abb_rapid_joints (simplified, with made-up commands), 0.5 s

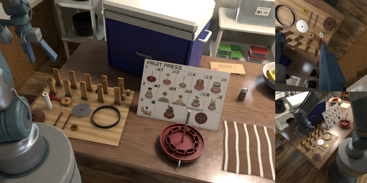R joints -15 16 118 0 47 15, 465 117 1095, 0 0 -100, 0 100 0, 90. Torso joints 267. Base. Camera -378 -396 1706, 74 4 -67, 7 -100 2
MoveAbsJ [-15.1,15.7,117.7,-0.1,46.6,15.2], v10, fine, tool0;
g_MoveTo 90.0;
Set_torso [267.3];
Set_base [0.0,0.0,0.0];

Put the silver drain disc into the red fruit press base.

MoveAbsJ [-15.2,15.3,118.0,-0.1,46.5,15.2], v150, fine, tool0;
Set_base [-52.6,-20.7,0.0];
